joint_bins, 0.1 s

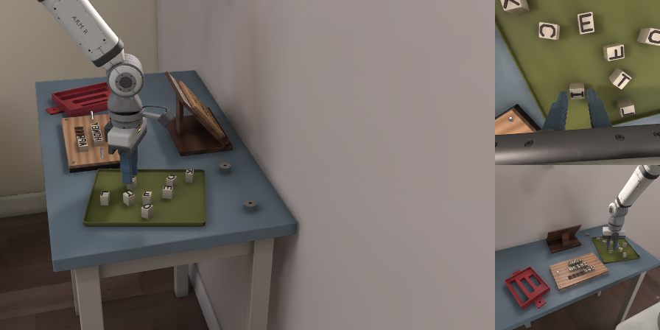R joints 6 27 119 0 34 21, 509 -45 899, 0 0 -100, -45 -89 0, 26. Torso joints 496. Base. Camera 368 -1226 1596, 28 82 -49, 95 -30 5

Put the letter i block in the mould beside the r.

128 129 128 128 127 128 60 128 128 128 128
